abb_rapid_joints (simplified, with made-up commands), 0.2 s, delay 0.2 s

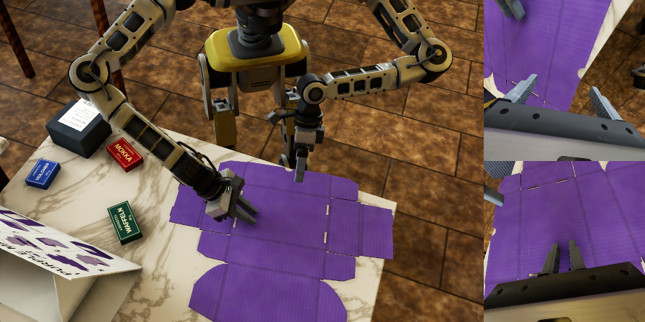R joints 64 52 -93 93 -78 30 -46, 482 -143 19, 26 63 -73, 93 -37 2, 19. L joints 66 24 -96 116 -139 79 -15, 382 9 40, 37 -15 -92, -85 34 -40, 100. Torso joints 423. Base. Camera 1032 -309 987, -59 15 -80, 23 97 2
T_ROB_R: MoveAbsJ [63.7,52.3,-93.2,92.8,-77.5,30.3,-45.5], v10, fine, tool0;
T_ROB_R: g_MoveTo 18.9;
T_ROB_L: MoveAbsJ [66.2,24.4,-96.0,115.6,-139.0,78.7,-15.3], v10, fine, tool0;
T_ROB_L: g_MoveTo 100.0;
Set_torso [423.4];
Set_base [0.0,0.0,0.0];

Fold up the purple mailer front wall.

T_ROB_R: MoveAbsJ [63.2,51.5,-94.1,92.9,-78.2,30.3,-44.8], v50, fine, tool0;
T_ROB_R: g_MoveTo 20.3;
T_ROB_L: MoveAbsJ [66.5,26.2,-96.0,116.0,-138.8,77.6,-16.4], v40, fine, tool0;
Set_base [0.0,-0.1,0.0];
